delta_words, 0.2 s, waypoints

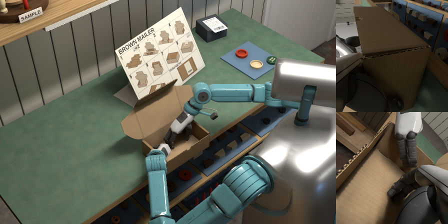R 36 1400 1286, -1 100 1, -85 -1 -53, 55, tips 15 13 124, 22 83 126, 3 83 126. L -74 1378 1203, -55 64 54, -70 0 -71, 4, tips 15 -37 123, 21 -56 125, 5 -57 124. Base. Camera 2197, 0 69 72, 100 1 0

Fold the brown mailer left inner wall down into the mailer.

R right 5 down 18 away 1 tipright 2 open 2t500498500i501500500m500501501 L left 1 down 16 tipnear 1 close 4t497485495i500509497m500507497 B500500500
